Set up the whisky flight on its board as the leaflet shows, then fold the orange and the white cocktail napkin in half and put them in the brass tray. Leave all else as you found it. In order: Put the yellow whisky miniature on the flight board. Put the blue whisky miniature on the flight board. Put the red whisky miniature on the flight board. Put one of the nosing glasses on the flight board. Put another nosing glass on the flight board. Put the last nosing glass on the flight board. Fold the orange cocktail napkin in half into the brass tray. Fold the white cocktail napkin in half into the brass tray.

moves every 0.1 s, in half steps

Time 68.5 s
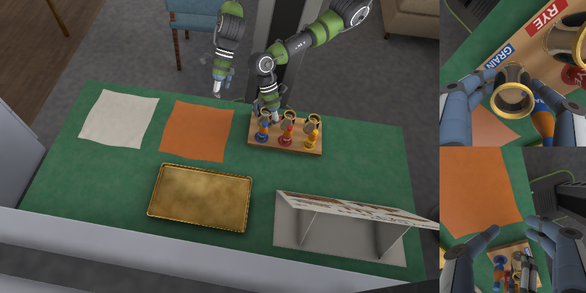C560 R503716430500600501537499593037t500472645i512527646m488527647e510648533 L543736415499600501557501418050t500535645i512467647m488469647e606655468

R545530454500472500500i500496500 Lt500504500i500495500m500494500
R537524463500478500500t500505499i500497500m500496499 Lt500507500i500493500m500491500
R528516473500484500500t500501500m500499500 Lt500505500
R517508486
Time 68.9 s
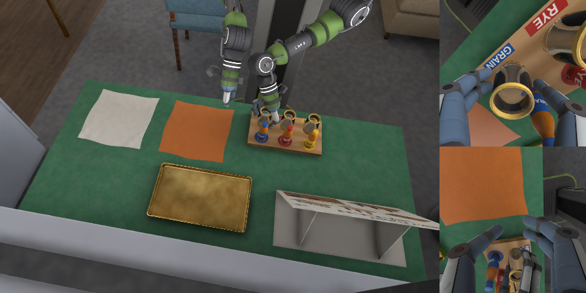C560 R509721424500600501525499597030t500476645i512524646m488523646e507651526 L543736415499600501557501418063t500541645i512460647m488461647e606655468

L501496502
hold
L501492502
L501480502
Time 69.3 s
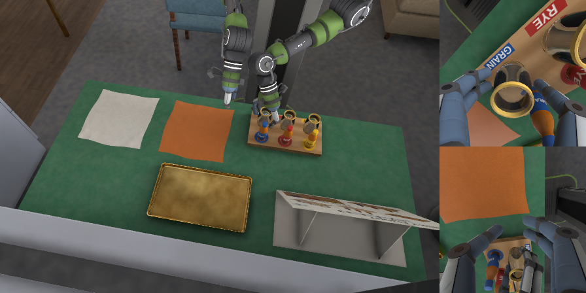C560 R509721423500600501524499597031t500476645i512524646m488524647e507651525 L543736415499600501557501418064t500541645i512460647m488460647e606655468

L501464502
L501450502
L504442503
L505442502500502500500
